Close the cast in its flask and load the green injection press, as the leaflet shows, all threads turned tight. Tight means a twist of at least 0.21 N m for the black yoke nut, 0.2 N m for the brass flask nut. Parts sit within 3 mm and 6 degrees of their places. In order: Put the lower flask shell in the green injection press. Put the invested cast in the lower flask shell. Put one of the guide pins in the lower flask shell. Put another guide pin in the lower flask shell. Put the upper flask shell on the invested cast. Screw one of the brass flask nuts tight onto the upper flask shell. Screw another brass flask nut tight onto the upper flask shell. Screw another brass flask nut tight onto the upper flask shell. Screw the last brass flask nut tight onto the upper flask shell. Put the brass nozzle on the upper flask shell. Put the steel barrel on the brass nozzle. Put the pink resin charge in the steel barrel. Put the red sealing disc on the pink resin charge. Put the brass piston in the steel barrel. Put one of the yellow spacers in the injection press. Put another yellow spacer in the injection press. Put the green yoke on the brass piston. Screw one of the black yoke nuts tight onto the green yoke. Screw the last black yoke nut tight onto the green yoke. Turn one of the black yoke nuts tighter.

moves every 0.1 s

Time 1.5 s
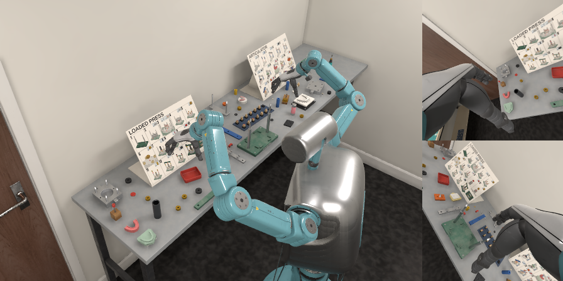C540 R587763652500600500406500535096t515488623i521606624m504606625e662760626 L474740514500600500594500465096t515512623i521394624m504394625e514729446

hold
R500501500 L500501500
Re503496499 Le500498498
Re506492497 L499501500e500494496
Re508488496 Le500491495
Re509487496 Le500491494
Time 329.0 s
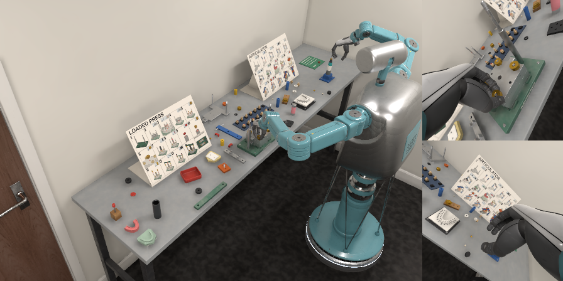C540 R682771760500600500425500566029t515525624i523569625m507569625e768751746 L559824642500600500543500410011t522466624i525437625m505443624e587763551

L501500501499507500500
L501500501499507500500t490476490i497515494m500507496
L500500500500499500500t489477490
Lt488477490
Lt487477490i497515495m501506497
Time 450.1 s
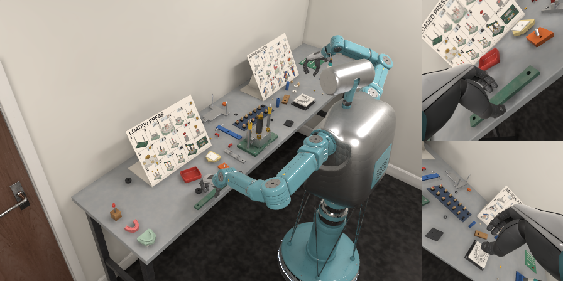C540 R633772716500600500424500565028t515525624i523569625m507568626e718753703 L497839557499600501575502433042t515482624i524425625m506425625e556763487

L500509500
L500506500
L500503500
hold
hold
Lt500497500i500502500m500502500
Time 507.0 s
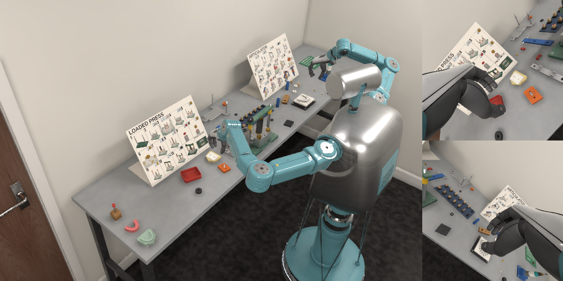C540 R638772708500600500424500566028t515525624i523569625m507568626e724753694 L503800588501600500566500425042t515482624i524425625m507424625e542757500

L468526463499476501500
L469528464499476500500
L470531465500477500500
L472534467500477500500
L478536473500478501500
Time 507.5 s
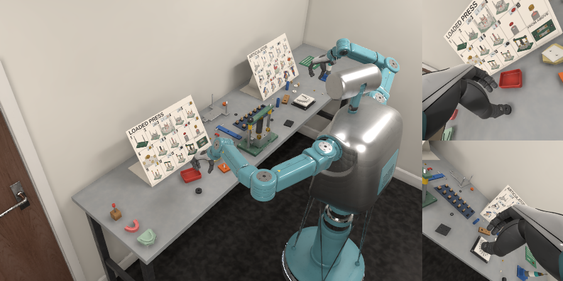C540 R638772708500600500424500565028t515525624i523569625m507568626e724753694 L487816569501600500592499460042t515482624i524425625m507424625e545761495

L484536481500480501500
L491531490500486500500
L496522496500493500500
L499512500e498499503
hold
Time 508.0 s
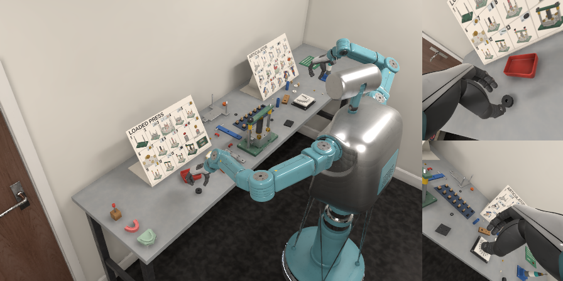C540 R638771708500600500424500565028t515525624i523569625m507568626e724753694 L482830563501600500598499480042t515482624i524425625m507424625e544764497

hold
hold
L501512500
L501523500
L501526500499499500500
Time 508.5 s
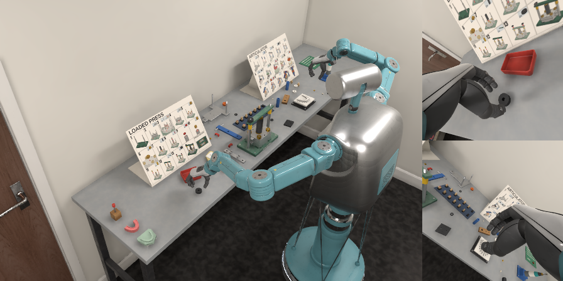C540 R638772708500600500424500565028t515525624i523569625m507568626e724753694 L483834563500600500598500480042t515482624i524425625m507424625e543764498

L500522500
L500516500
L500510500
hold
L500501500
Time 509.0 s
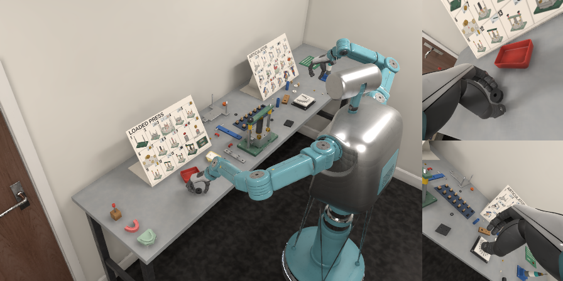C540 R638772708500600500424500566028t515525624i523569625m507568626e724753694 L483842563500600499598500481042t515482624i524425625m507424625e542766500

hold
Lt500495500i500505500m500505500
hold
Li500505500m500505500
Lt500497500i500505500m500505500
Lt500497500i500505500m500505500
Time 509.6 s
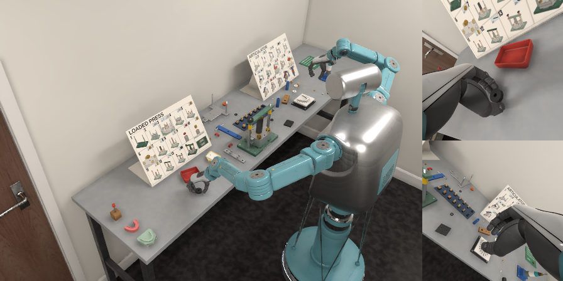C540 R638772708500600500424500566028t515525624i523569625m507568626e724753694 L483842563500600499598500481031t516477624i524431625m507430625e542766500

Lt500497500i500505500m500505500
Lt500497500i500505500m500505500
Lt500501500i499500500m500505500
Lt500497499i499501499m500501499
Lt500491498i499503499m500502499
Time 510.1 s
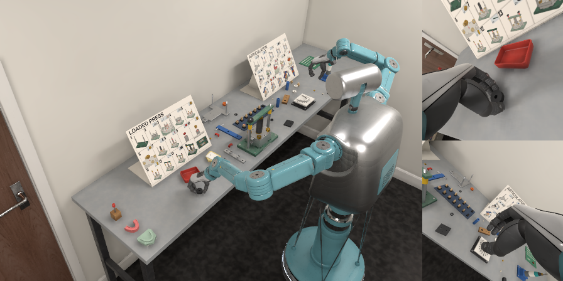C540 R638772708500600500424500565028t515525624i523569625m507568626e724753694 L483842563500600499598500481027t516477624i524434625m507436626e542766500

Lt500489498i500504499
Lt500491498
Li499506499m499504499
Lt501492499m499504498
hold
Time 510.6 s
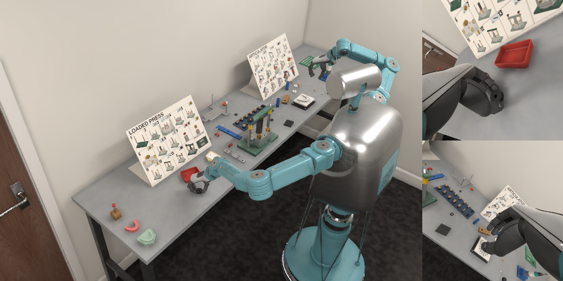C540 R638772708500600500424500565028t515525624i523569625m507568626e724753694 L483842563500600499598500481024t515474624i524435626m506435625e542766500

hold
hold
L500492500
L501482501
L504468505
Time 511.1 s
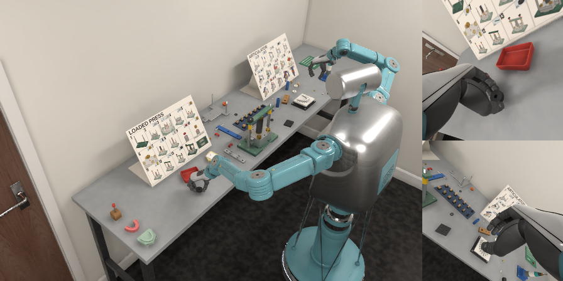C540 R638772708500600500424500565028t515525624i523569625m507568626e724753694 L483838563500600499598500481024t515475624i523435626m506436625e543765499

L509460510
L514456517
L519457523e497487504
L523460527t501489497
L526463530500500500500t501488497i499507498m500503499
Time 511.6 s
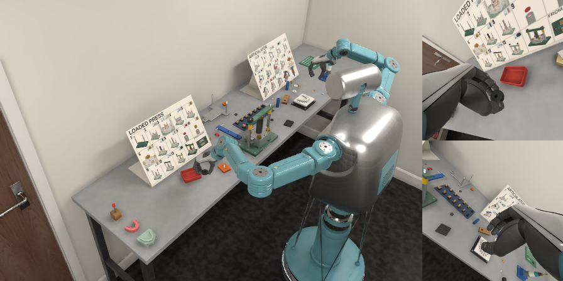C540 R638772708500600500424500566028t515525624i523569625m507568626e723753694 L491817573500600500598500481024t515474624i523435626m506436624e542760500

L528468532t501488497m500504499
L529470534
L530472535
L531474536
L531476537e490483535
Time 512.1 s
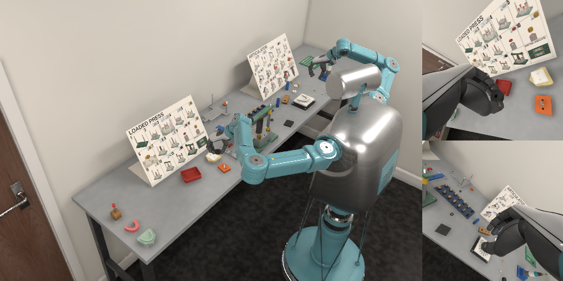C540 R638772708500600500424500566028t515525624i523569625m507568626e723753694 L506801591500600500598500481023t515474624i523435626m506436625e537754512

L532477537e492480537
L532478537
L533479538
L533481538
L533483539
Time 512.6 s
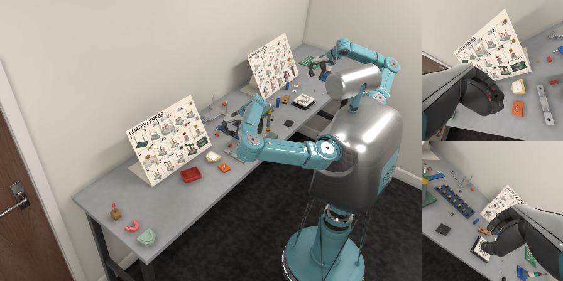C540 R638772708500600500424500566028t515525624i523569625m507568626e723753694 L523790611500600499598500481023t515474624i523435626m506436625e534745534

L533484539e505485546
L534485539e509483545
L534486539
L533490538
L528495532
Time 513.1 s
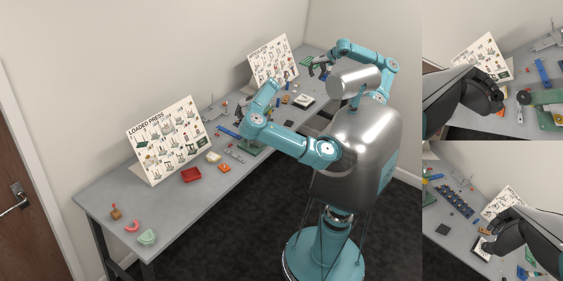C540 R638772708500600500424500566028t515525624i523569625m507568626e723753694 L541782631500600499598500481023t515474624i523435626m506436625e539738558

L521500524
L511501513
L504501504
hold
hold
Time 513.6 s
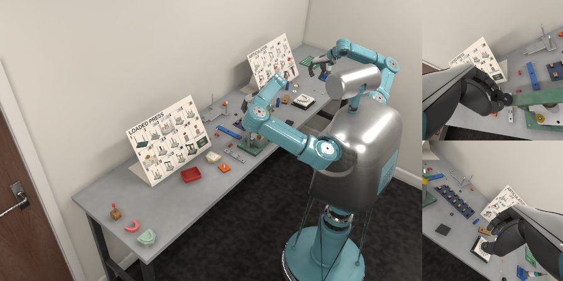C540 R638772708500600500424500565028t515525624i523569625m507568626e723753694 L546782638500600499598500481023t515474624i523435626m506436625e542738566

hold
B500497500
B500486500
L500500501 B500471500
B500457501
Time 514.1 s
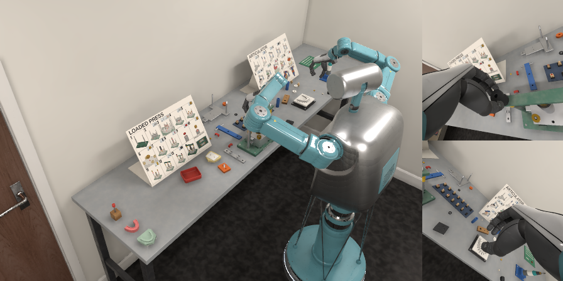C540 R642771712500600500424500565028t515525624i523569625m507568626e727753699 L550782641500600500598500481023t515474624i523435626m506436625e546738570

B500447501
B500443501
B500444501
B500449501
B500459500
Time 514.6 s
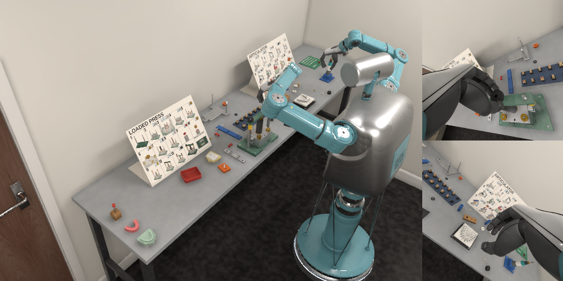C540 R661772735500600500424500565028t515525624i523569625m507568626e746753722 L570782664500600499598500481023t515474624i523435626m506436625e565738592

Lt500488497i499508497m501503499 B500472500
B500488500
hold
hold
hold
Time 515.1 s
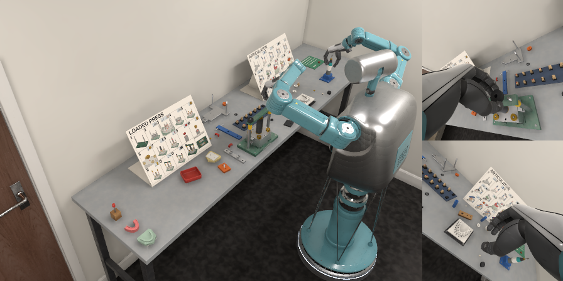C540 R666771740500600500424500565028t515525624i523569625m507568626e751753727 L574782669500600500598500481023t514474624i524435625m507436625e570738598

hold
hold
hold
L501502504
L502503507
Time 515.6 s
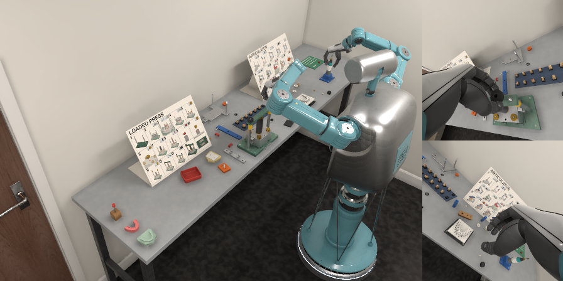C540 R666771740500600500424500565028t515525624i523569625m507568626e751753727 L574782670500600500598500481023t514474624i524435625m507436625e570738598

L502506506
L501507502t502488497i499508498
L500505500501500500500
hold
hold
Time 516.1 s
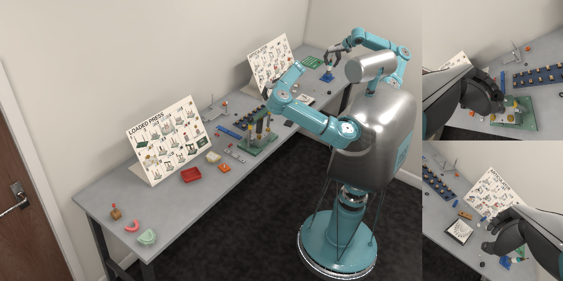C540 R666772740500600500424500565028t515525624i523569625m507568626e751753727 L575785672500600500598500481023t515474624i524435625m507436625e570739599

hold
hold
L500502501
L500504501
L500505501t503488497
L500505500
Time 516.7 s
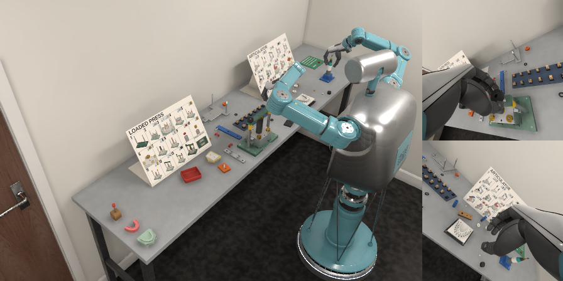C540 R666772740500600500424500565028t515525624i523569625m507568626e751753727 L575786672500600500598500481023t516474624i524435625m507436625e570740600

L500505500
L500505500
L500504500
L500504500
L500505500
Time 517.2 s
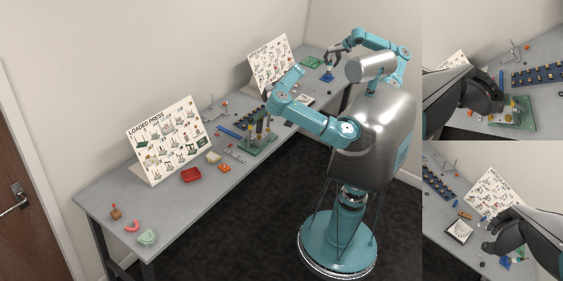C540 R666772740500600500424500565028t515525624i523569625m507568626e751753727 L575789672500600500598500481023t516474624i524435625m507436625e570741600

L500506500
L500506500
L500506500
L500505500
hold
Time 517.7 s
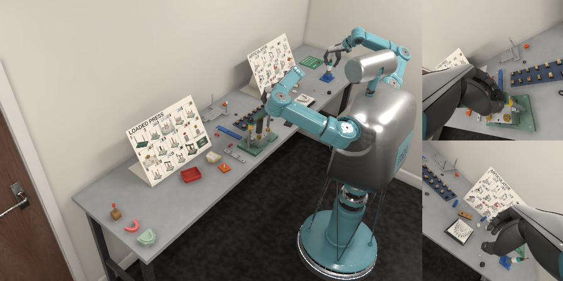C540 R666772740500600500424500565028t515525624i523569625m507568626e751753727 L575792672500600500598500481023t516473624i524435625m507436625e569743600

hold
L501500501
hold
hold
L502500501500519500500t501494499i499504499m500502500
L502500501499538500500t501500500i500501500m500501500e487503469
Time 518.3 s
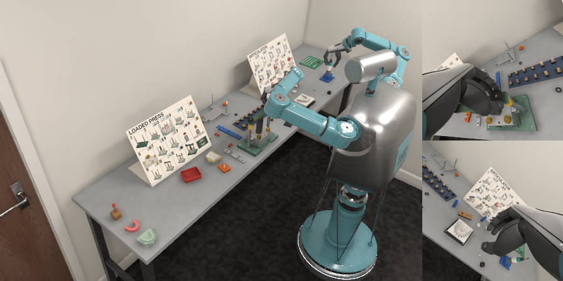C540 R666772740500600500424500565028t515525624i523569625m507568626e751753727 L575792672500600500594500465024t515474624i524434625m507435625e568743598

L502500500500546500500t501500500i501500500m500500499
L502500500500547500500i500501500m500500499
L502501500500547499500t500499500
L501501500500547499500m500502500e492513471
L501501500500547500500
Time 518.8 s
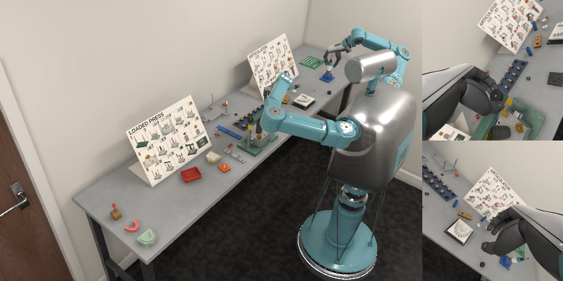C540 R666772740500600500424500565028t515525624i523569625m507568626e751753727 L575792672500600499536500407026t516474624i524433626m507434625e562749581

L500500500500547500500m500503500
L500501499500547499500i500503499
L500501500500544499500t500502499i500500499m501500499
L500501500501530500500t500504499i500498499m501498499
L501501499500512500500t500504499i499497499m501497499
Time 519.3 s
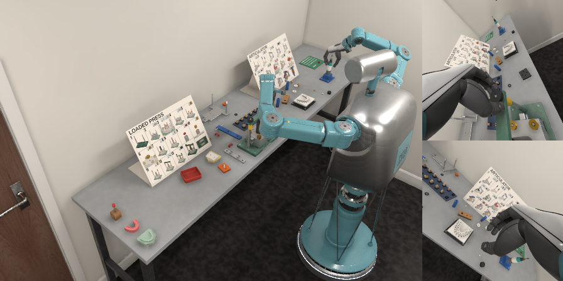C540 R666772741500600500424500565028t515525624i523569625m507568626e751753727 L575792672500600500469500405030t516477624i524432625m507433625e561756579

L501500499500485500500t500502500
L500500499499462500500t500500501i500499501m500499500e501482491
L500500499500452500500
L501500500501450500500
L501500501501448500500t500499500
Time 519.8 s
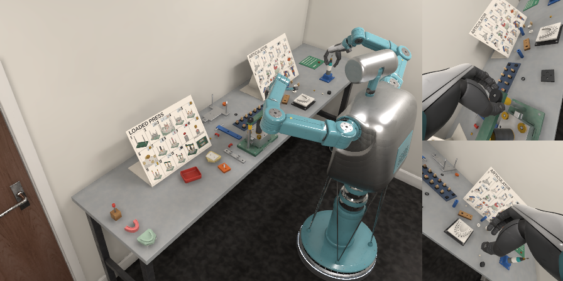C540 R666772740500600500424500565028t515525624i523569625m507568626e751753727 L575792672500600500538500408033t516478624i524430626m508430625e562749578

L501500501500446500500m499501500e509482531
L501500501500445500500
L501500501500445500500i500499500m499499500
L501500501500445500500m500499500e519489547
L501500500500445500500e526482545
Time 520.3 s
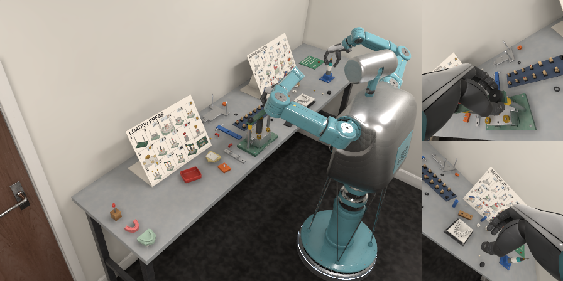C540 R666771740500600500424500565028t515525624i523569625m507568626e751753727 L575793672501600500598500481033t516477624i524429626m507430625e569742598

L501500500499445500500e532474542
L501500501499445500500t499500500i500502500e536477542
L501499501500457501500t499499500e529485531
L500500501500477501500t500490498i499506499m499504499e517492516
L500500500501506500500t502479494i498511497m499510497e504487496
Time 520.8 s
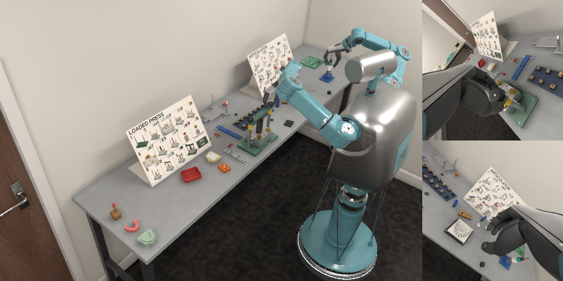C540 R666772741500600500424500565028t515525624i523569625m507568626e751753727 L575793673500600500588500548026t515472623i524431626m506431625e583733615

L500500499501534500500t503470489i498516495m499514495
L500499499500550500500t502479493i499513496m500510496
L500499499500555500500t501482495i499512497m500508498
L500499499500555499500t501483495
L500499499500555499500t501485495i498510497m500507498
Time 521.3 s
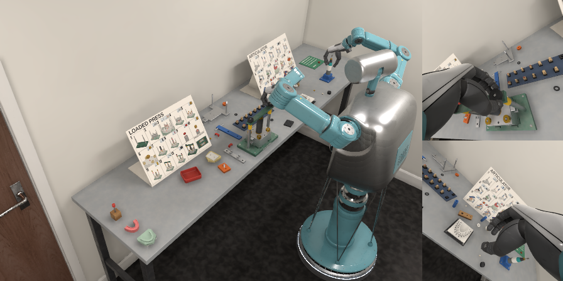C540 R666772740500600500424500565028t515525624i523569625m507568626e751753727 L575793672500600500592500461023t515471623i524432625m506433625e573730597

L500500500500555500500t501488497i499508498m500506498e479513455
L500500500500555500500t500491498i499507499m500504499
L500499500500552500500t500492498
L500500500500549500500t500493498i499506498m500503499
L500500500500547500500t501495499i499505499m500502499
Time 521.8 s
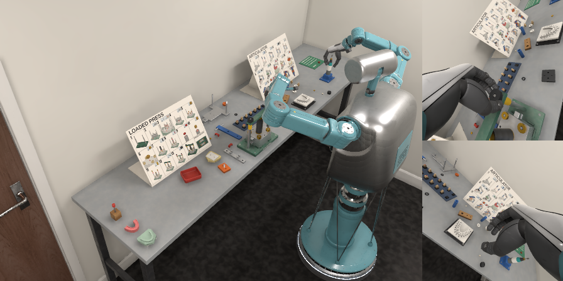C540 R666772740500600500424500565028t515525624i523569625m507568626e751753727 L575793672500600499523499403024t515472624i524432625m506433625e564739578

L500500500500546500500t501495499i499504499
L499499501501545500500e493532504
L500500500501533500500t500498500i500502500m500501500
L500500500500516500500t499500500i501500500m500499500
L501500500499491501500t499500500i500499500
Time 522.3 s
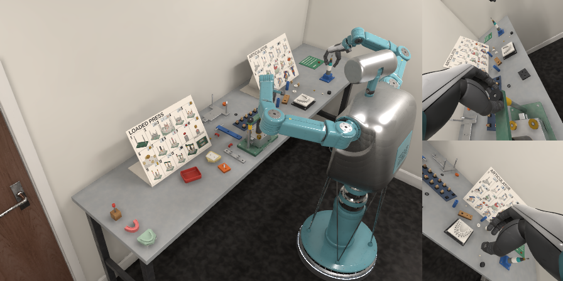C540 R666772740500600500424500565028t515525624i523569625m507568626e751754727 L575793672500600500471500404027t515474624i524432626m506432625e562751579

L501500499499468500500t499501499i500498499m500498500
L501500499500455500500t500501499m500498500
L501500500501452500500i500498500m500498500
L501500501500451500500t500501500
L501500501500449500500
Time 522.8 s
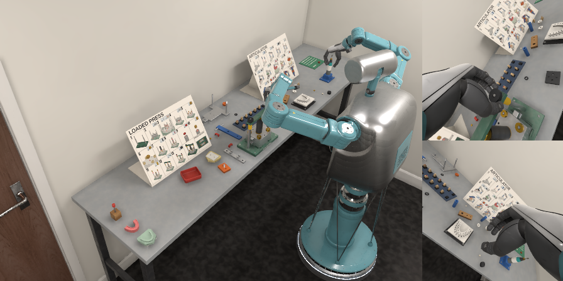C540 R666772740500600500424500565028t515525624i523569625m507568626e751754727 L575793672500600499549499413031t515475623i524429625m506429625e564742579

L501499501500446500500
L501499501501445500500t500501501e517483542
L500500501500445500500t500502501
L500500500500444500500
L501501500499444500500e527492546
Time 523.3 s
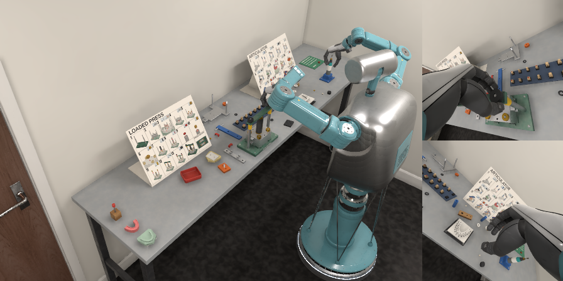C540 R666772740500600500424500565028t515525624i523569625m507568626e751753727 L575792672501600500600499493033t515477624i524429625m506429625e572735600

L501501501499445500500e531490544
L501499501500451500500t501496500i500504500m501503500
L501499501500469500500t501495499i500503500m500501500e517500523
L500501500500494500500t502484496i499508498m500507498e508494506
L500500500500523500500t502475492i498512496m500511496
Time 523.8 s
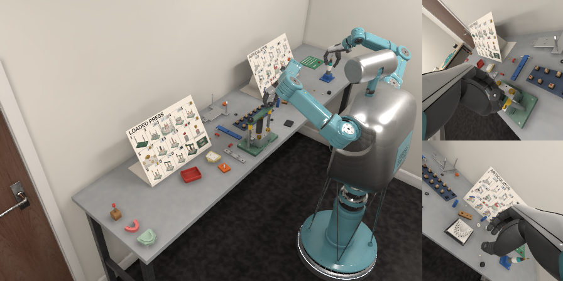C540 R666772740500600500424500565028t515525624i523569625m507568626e751753727 L575793672500600500590500543024t516471623i524432625m506432624e583732614

L500500499500544500500t502480494m500509497e484487468
L500500499500554500500t501482495i499511498
L500500499500556500500t501483495i499510498
L500500499500555500500t501485495i499509498m500507498
L500500499500555500500t501487496i499508498m500506498
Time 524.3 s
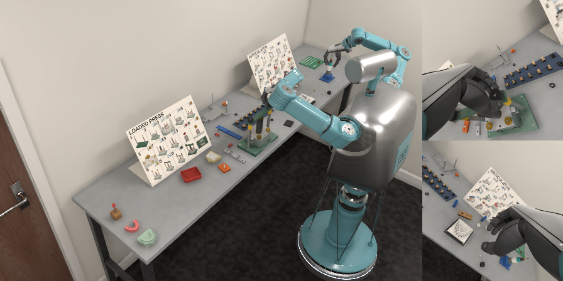C540 R666772740500600500424500565028t515525624i523569625m507568626e751753727 L575793672500600500587500450023t515470624i524432625m506432624e572730594

L500500500500555499500t501490497i499506498m500505498
L499500500500554499500t501491498m500504499
L500500500500550500500t501492498i499506499e489517472
L500500500500547500500t501491498
L500500500500546500500
